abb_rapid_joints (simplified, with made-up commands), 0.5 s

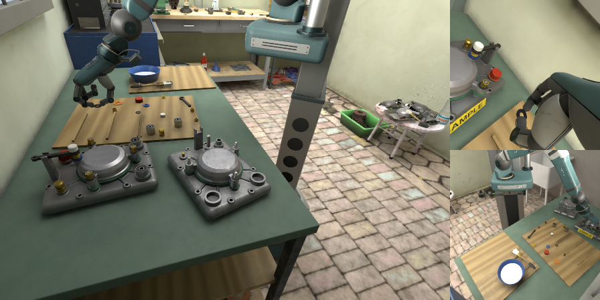R joints -52 56 88 -2 0, 460 533 927, 3 3 -100, 61 79 4, 6, tips 19 31 107, 18 60 109, 7 44 63. Torso joints 747. Base. Camera -83 996 1251, 25 -77 -59, -94 -35 6
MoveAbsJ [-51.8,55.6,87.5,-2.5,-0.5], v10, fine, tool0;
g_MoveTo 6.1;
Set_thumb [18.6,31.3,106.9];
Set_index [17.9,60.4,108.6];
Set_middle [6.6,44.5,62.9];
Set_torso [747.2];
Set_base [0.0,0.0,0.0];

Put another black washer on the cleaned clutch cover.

MoveAbsJ [-62.6,52.4,95.1,-6.9,-0.4], v300, fine, tool0;
g_MoveTo 0.0;
Set_thumb [18.1,37.4,103.5];
Set_index [19.4,51.9,104.3];
Set_middle [6.5,44.5,62.8];
